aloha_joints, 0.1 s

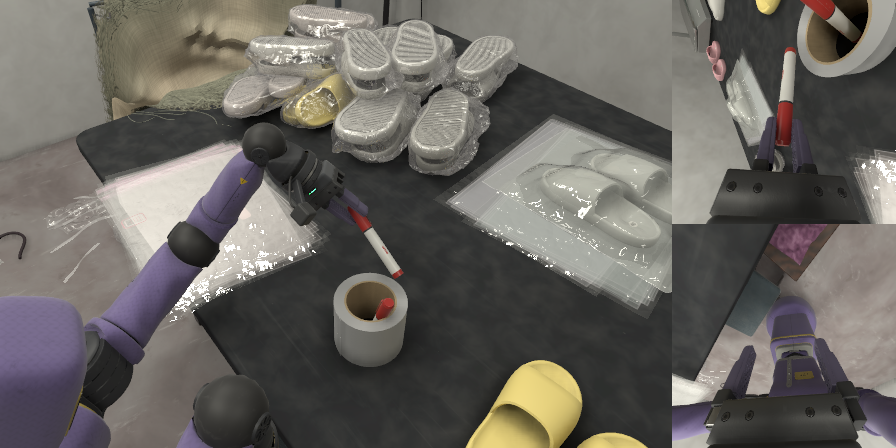R joints 142 6 -78 67 -64 115 -110, 394 15 135, 0 0 -100, 0 -100 0, 68. L joints 131 69 -53 69 -103 97 -92, 458 424 186, 75 0 -66, -66 -4 -75, 17. Torso joints 50. Camera 518 -190 744, -11 72 -69, 99 13 -1
[2.290, 1.211, -0.921, 1.196, -1.795, 1.695, -1.611, 0.25, 2.481, 0.108, -1.356, 1.170, -1.113, 2.013, -1.913, 1.00, 0.050]

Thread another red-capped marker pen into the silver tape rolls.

[2.380, 1.179, -1.012, 1.298, -1.812, 1.740, -1.795, 0.00, 2.478, 0.109, -1.357, 1.175, -1.113, 2.010, -1.912, 1.00, 0.051]
